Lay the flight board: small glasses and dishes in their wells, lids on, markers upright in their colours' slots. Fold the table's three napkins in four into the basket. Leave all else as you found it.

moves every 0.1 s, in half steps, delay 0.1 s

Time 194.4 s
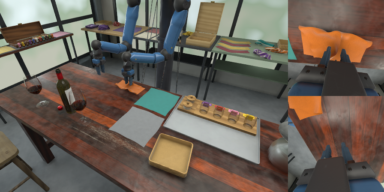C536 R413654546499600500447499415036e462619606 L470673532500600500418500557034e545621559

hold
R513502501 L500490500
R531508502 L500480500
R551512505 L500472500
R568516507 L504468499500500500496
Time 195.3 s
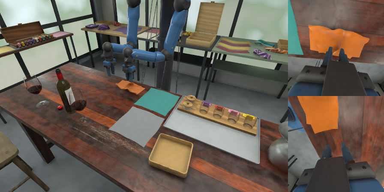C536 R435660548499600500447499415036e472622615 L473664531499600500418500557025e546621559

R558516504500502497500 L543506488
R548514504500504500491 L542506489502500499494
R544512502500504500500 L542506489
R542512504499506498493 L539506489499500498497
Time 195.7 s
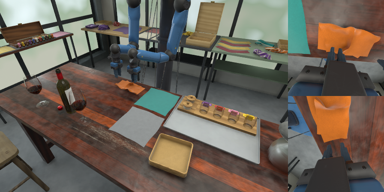C536 R448663549499600500445499416026e477624620 L483665529500600501418499557013e554623560

R541512502499506498500 L533512491
R541514502500506500500 L524516495
R536520501500506500500 L513522498
R526524501 L504524499
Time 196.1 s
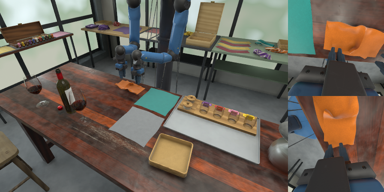C536 R457667549499600500441499419022e480624624 L489668527500600500418500557010e559624562

R513528501 L500524500
R506530501500500500497 L498524501
R503528500 L498524501
R500524500 L500520500
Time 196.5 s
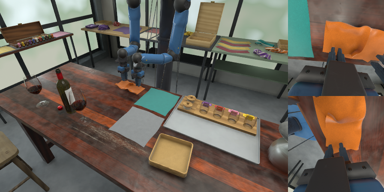C536 R460673549499600500441499420022e480624626 L489674527500600500418500557010e560624563

R500512500 L501510502
hold
R500500500
hold
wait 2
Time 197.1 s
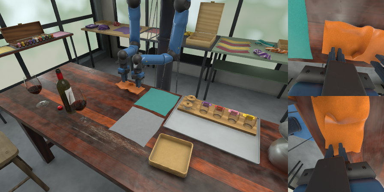C536 R460676549499600500441499420019e481624627 L489676527500600500418500557010e561624563

R500504500 L498506501
R500510500 L495510504
R500514500 L495512504
R500512500 L494512502
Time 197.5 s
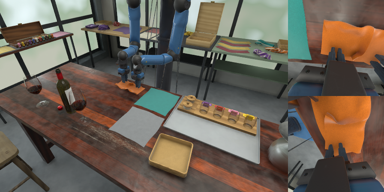C536 R460677549499600500441499420019e481624627 L489677528500600500418500557010e560624563

hold
R500502500 L500502500
hold
hold
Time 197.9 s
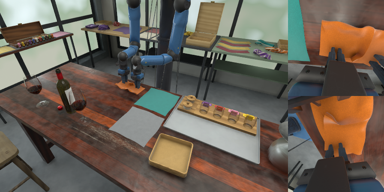C536 R460679549499600500441499420019e481624627 L488679528500600500418500557010e560624563

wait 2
R500500500 L500502500
hold
R500502500
L500502500
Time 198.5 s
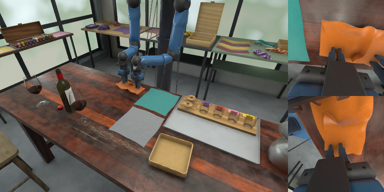C536 R460679549499600500441499420019e481624627 L488679528500600500418500557010e560624563

R497500502 L502502499
R495500504500498500500 L505502496500502500500
R494500505500496500500 L508502494
R489500506500494500500 L510502493500502500500
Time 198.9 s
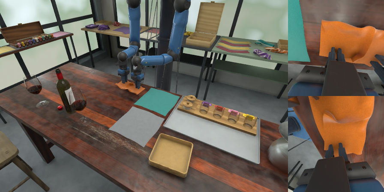C536 R459679550499600500441499419019e481624627 L489679527500600500418500558010e560624563

R488502507500492500500 L511502492500504500500
R486502508500492500500 L512502489
R484500509500492500500 L513502488500502500500
R484500509500492500500 L513504488500504500500
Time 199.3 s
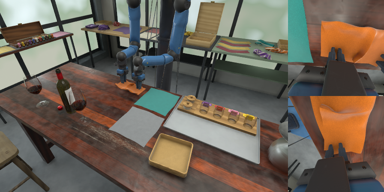C536 R456679551499600500446499416019e481624628 L491679526500600500419500559010e561624563

R486502508500492500500 L513504488500504500500
R486502508500492500500 L513504488
R488504507500492500500 L513504491499502498500
R489504506500492500500 L511504492499504498500
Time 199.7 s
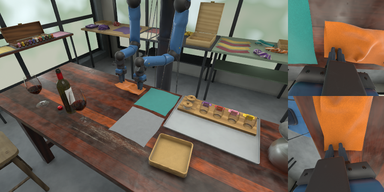C536 R453679553500600499451499413019e481624628 L493679523499600500421499561009e562624563

R489504506 L510504493
R491504504501498502500 L506504495500502500500
R494504502501498502500 L505504496
hold
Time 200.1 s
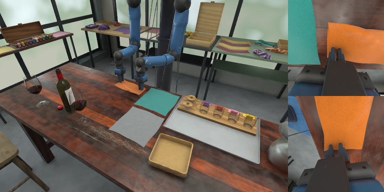C536 R451679554500600499454499411019e481624629 L495679522500600500422500563009e563624564

hold
hold
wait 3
R498492501 L502492499
R498478501 L502482499
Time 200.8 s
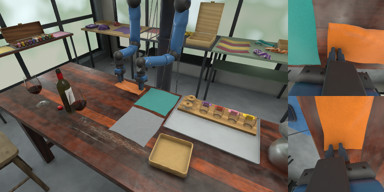C536 R451679554500600499455499411019e481624628 L495679522500600500422500563010e563624564

R498466501 L497472500
R497460500 L491466502500500500515
R490460497 L479472505500498500500
R479462495502500499505 L466482511500496500529
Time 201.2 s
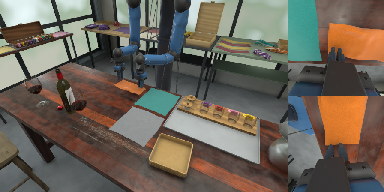C536 R450671554499600499455499411019e481624628 L494673522500600500422500563010e562624563

R458466491502502499500 L458490511
R439470485500504500509 L454496512500498500540
R428474483500506500500 L454498512500496500540
R424472484500506500503 L457498512500496500540
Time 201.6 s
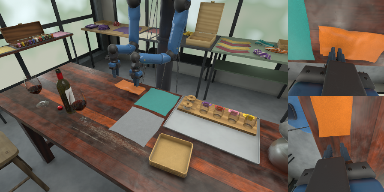C536 R440664552500600500453500412028e477624622 L485671524500600500421500561010e556623560

R422470485500506500500 L455496513500496500540
R425472486501506502503 L455496513500496500540
R429474485501504502500 L457496512501498502540
R435476486500504500500 L458498511501498502540
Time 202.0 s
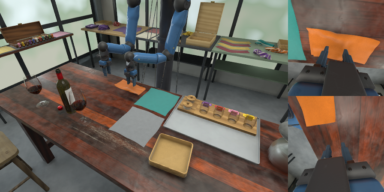C536 R423658548500600500449500414034e469621612 L475670527500600500419500558055e549622558

R450482490500504500500 L463498510500496500528
R468488494 L473498507
R485492496 L486498505
hold
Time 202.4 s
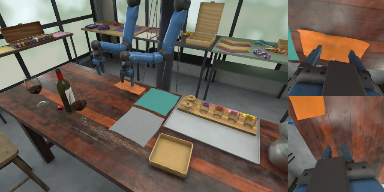C536 R413655546500600500447500415034e462619606 L468670529500600500418500557090e542620557

hold
hold
L502510499
L504522499500502500500
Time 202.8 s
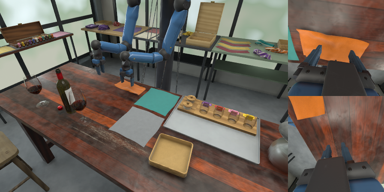C536 R413654546500600500447500415034e461618606 L468670529500600500418500557090e542620557

L504528499
L504528499500502500500
L504524499
L503518500
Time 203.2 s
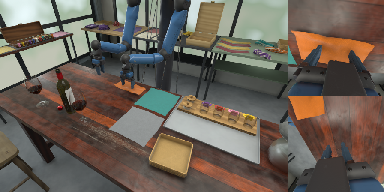C536 R413655546500600500447500415034e461618606 L468676529500600500419500558090e543620557

L500510500
hold
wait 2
L501502502
L501504502
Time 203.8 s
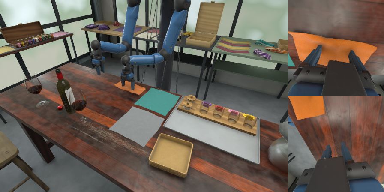C536 R413655546500600500447500415034e461618606 L468678529500600500419500558090e543620557

L500506500
L500508500
L500508500
L500510500
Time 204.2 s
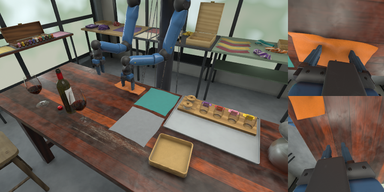C536 R413654546500600500447500415034e461618606 L468679529500600500419500558090e543620557

L500508500500500500495
hold
L500508500500500500495
hold
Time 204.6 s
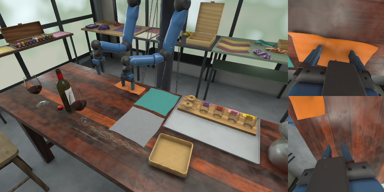C536 R413654546500600500447500415034e461618606 L468679529500600500419500558090e543620557

L502508499500500500497
hold
hold
hold
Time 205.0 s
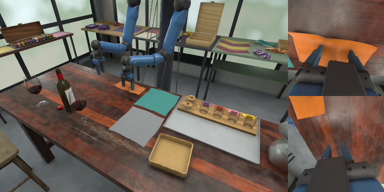C536 R413654546500600500447500415034e461618606 L468679529500600500419500558083e543620557

L500506500502500499497
hold
L502508499500500500497
hold
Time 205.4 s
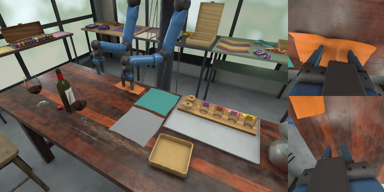C536 R413654546500600500447500415034e461618606 L468679529500600500419500558081e543620557

L502508499500500500497
hold
hold
hold
L500506500500500500494
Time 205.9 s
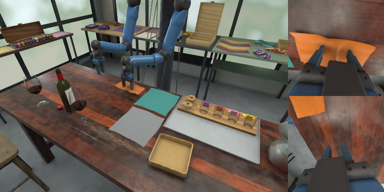C536 R413654546500600500447500415034e461618606 L468679528500600500419500558076e543620557

hold
L500508500
hold
L502508499500500500495
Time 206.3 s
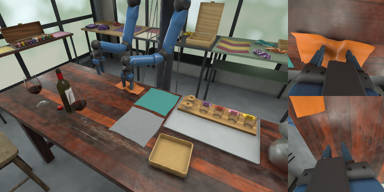C536 R413654546500600500447500415034e461618606 L468679528500600500419500558070e543620557

hold
hold
L500506500
L500508500500500500494
hold
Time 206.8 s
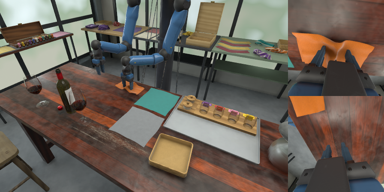C536 R413654546500600500447500415034e461618606 L468679528500600500419500558065e543620557

L502508499
hold
L502506499500500500495
L500506497
hold
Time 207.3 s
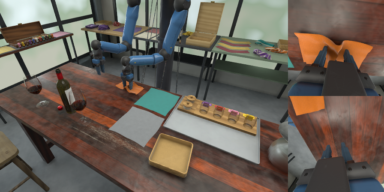C536 R413654546500600500447500415034e461618606 L468679528500600500419500558055e543620557

hold
L500508500500500500495
hold
hold
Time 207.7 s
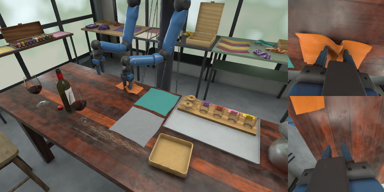C536 R413654546500600500447500415034e461618606 L468679528500600500419500558051e543620557

L502506499
L502506499502500499494
L499506498
hold
L500508500
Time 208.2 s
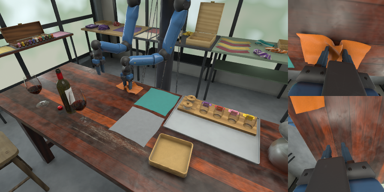C536 R413654546500600500447500415034e461618606 L468679528500600500419500558045e542620557

L500508500500502500495
hold
L500506500500500500500
hold
L502508499
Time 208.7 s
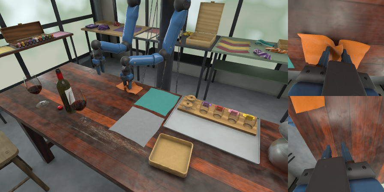C536 R413654546500600500447500415034e461618606 L468679528500600500419500558040e542620557

hold
hold
L500506500500500500491
hold
hold
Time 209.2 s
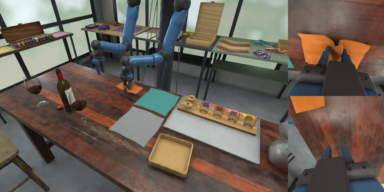C536 R413654546500600500447500415034e461618606 L468679528500600500419500558040e542620557

hold
hold
hold
L503504500500500500492
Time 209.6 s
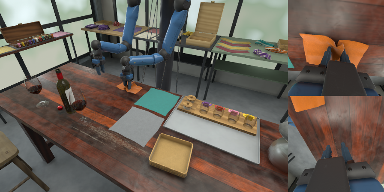C536 R413654546500600500447500415034e461618606 L468679528500600500419500558032e542620557

hold
L500506500
hold
L501506502502500499492
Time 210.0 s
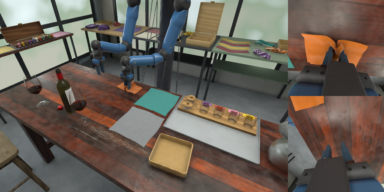C536 R413654546500600500447500415034e461618606 L468679528500600500419500558024e542620557

L500504500
hold
L501506502
L501506502500500500492
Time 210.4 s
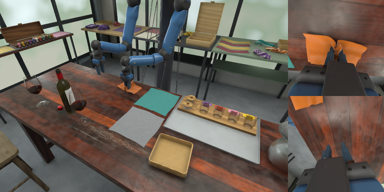C536 R413654546500600500447500415034e461618606 L468679528500600500419500558017e542620556

hold
hold
hold
L501506502500502500494
hold
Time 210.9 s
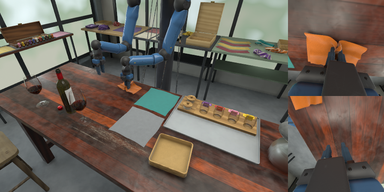C536 R413654546500600500447500415034e461618606 L468679528500600500418500558013e542620557

L501504502502500499500
hold
L500504500502500499495
L500504500500500500495
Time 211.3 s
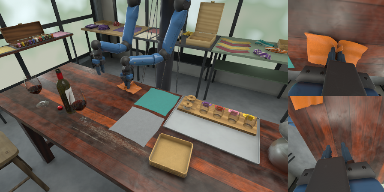C536 R413654546500600500447500415034e461618606 L468679528500600500419500558011e542620557

L501504502500500500495
L501504502
hold
hold
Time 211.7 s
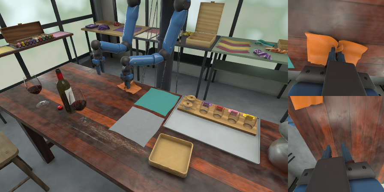C536 R413654546500600500447500415034e461618606 L468679528500600500419500558010e542620557

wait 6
L500504500500500500490
hold
hold
hold
hold
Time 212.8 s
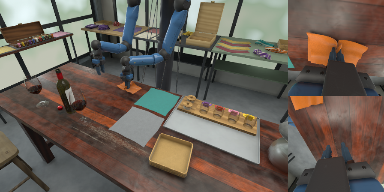C536 R413654546500600500447500415034e461618606 L468679528500600500419500558006e542620557

hold
hold
hold
hold
hold
hold
hold
hold
hold
hold
hold
hold
hold
hold
hold
hold
hold
hold
hold
hold
hold
hold
hold
hold
hold
hold
hold
hold
hold
hold
hold
hold
hold
hold
hold
hold
hold
hold
hold
hold
hold
hold
hold
hold
L501504502
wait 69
L500492500
L500482500
L500476500
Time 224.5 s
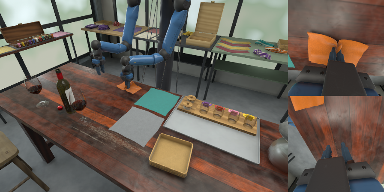C536 R413655546500600500447500415034e461618606 L468678528500600500419500558006e542620557

L501472502
L501470502
L500470500
L499470498
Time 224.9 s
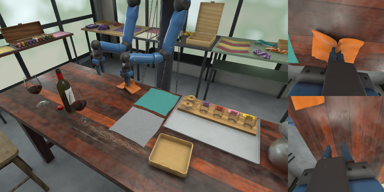C536 R413654546500600500447500415034e461618606 L468672528500600500419500558006e542620557

L500470500
L500470500
L500470500
L501470502
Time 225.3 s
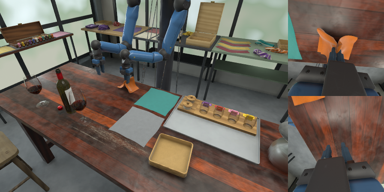C536 R413655546500600500447500415034e461618606 L468665528500600500419500558006e542620556

L500470500
L499472498
L499472496
L497474490
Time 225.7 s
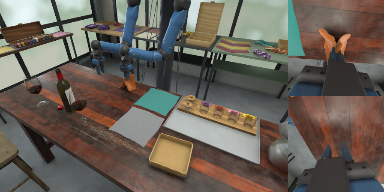C536 R413655546500600500447500415034e461618606 L468659527500600500419500558006e540619556

L498476484
L497480480
L496484478
L495486476
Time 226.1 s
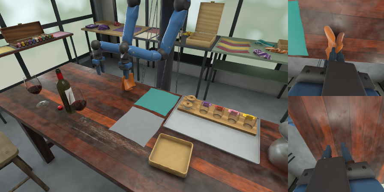C536 R413655546500600500447500415034e461618606 L467654524500600500419500558006e538618554

L495486474
L495486474
L495486474
L495488474
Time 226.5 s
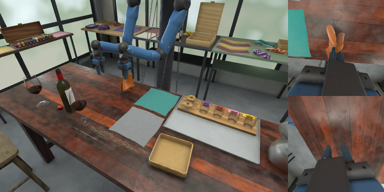C536 R413655546500600500447500415034e461618606 L466651518500600500419500558006e535617551

L495488474
L495486474
L497488475
L495490476
